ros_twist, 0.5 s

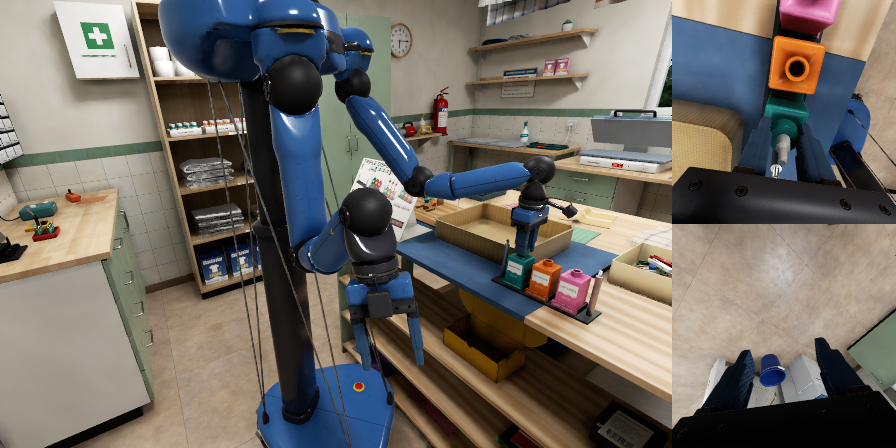R 326 -471 181, 22 -23 -95, 96 20 18, 69. L 604 99 122, -1 1 -100, -63 -78 0, 30. Base. Camera 391 -864 555, -32 87 -36, 95 32 -5

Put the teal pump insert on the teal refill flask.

right_twist: {linear: {x: 0.000, y: 0.000, z: 0.000}, angular: {x: 0.00, y: 0.00, z: 0.00}}
right_gripper: {position: 0.069}
left_twist: {linear: {x: 0.001, y: 0.000, z: -0.005}, angular: {x: 0.00, y: 0.00, z: 0.00}}
left_gripper: {position: 0.000}
cmd_vel: {linear: {x: 0.000, y: 0.000}, angular: {z: 0.000}}
